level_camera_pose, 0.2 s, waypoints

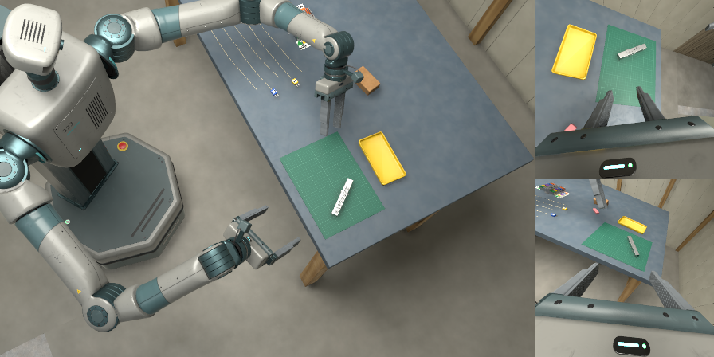R 118 1345 366, 63 59 50, 68 -10 -73, 119. L 282 1370 689, 5 82 -57, -70 -38 -61, 54. Camera 1482, 6 93 35, 100 -6 0
R530836342563559550568490427119 L570842422505582443430462439054

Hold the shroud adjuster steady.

R543843348558564550570493428119 L574848408501592461430472434043
